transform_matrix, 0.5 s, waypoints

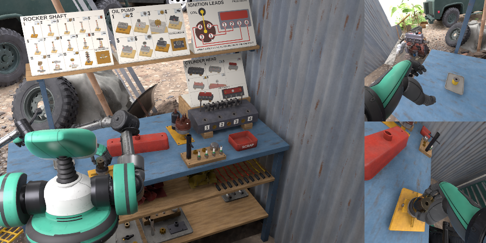R 489 -66 104, -1 0 -100, -5 -100 0, 47, tips 20 15 124, 22 77 126, 3 76 125, -12 70 122, -28 72 109. L 481 229 263, 40 -26 -88, -55 -83 0, 76, tips 15 -1 124, 21 -92 126, 4 -92 125, -12 -93 122, -27 -93 108. Base. Camera -976 -265 1186, 85 -13 -51, -15 -99 0
right matrix: 0.999 -0.051 -0.011 0.489 -0.051 -0.999 -0.001 -0.066 -0.011 0.002 -1.000 0.104; gripper: 0.047; thumb: 0.020 0.015 0.124; index: 0.022 0.077 0.126; middle: 0.003 0.076 0.125; ring: -0.012 0.070 0.122; little: -0.028 0.072 0.109
left matrix: 0.733 -0.552 0.397 0.481 -0.488 -0.834 -0.259 0.229 0.474 -0.004 -0.881 0.263; gripper: 0.076; thumb: 0.015 -0.001 0.124; index: 0.021 -0.092 0.126; middle: 0.004 -0.092 0.125; ring: -0.012 -0.093 0.122; little: -0.027 -0.093 0.108
base: 0.000 0.000 0.000

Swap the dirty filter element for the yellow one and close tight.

right matrix: 0.584 0.812 -0.008 0.490 0.812 -0.584 -0.002 -0.063 -0.006 -0.005 -1.000 0.105; gripper: 0.032; thumb: 0.016 0.052 0.113; index: 0.021 0.052 0.120; middle: 0.005 0.063 0.122; ring: -0.012 0.063 0.120; little: -0.028 0.071 0.109
left matrix: 0.733 -0.552 0.396 0.482 -0.488 -0.834 -0.258 0.228 0.473 -0.004 -0.881 0.263; thumb: 0.015 -0.002 0.124; index: 0.021 -0.092 0.125; middle: 0.004 -0.093 0.125; ring: -0.013 -0.093 0.122; little: -0.027 -0.094 0.108
